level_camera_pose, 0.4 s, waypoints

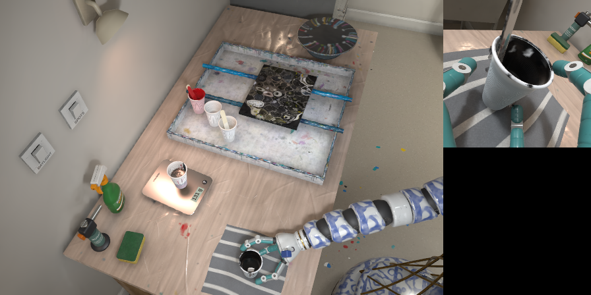R 27 1106 365, -91 33 -24, -25 0 97, 91, tips 0 -64 147, 49 28 147, -35 20 147. Camera 1164, -5 81 58, 100 6 0
R507777341409533476475500597091t500500500i500500500m500500500

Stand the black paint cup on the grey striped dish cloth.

R508773342409533476475500597096t500496500i501500500m498501499
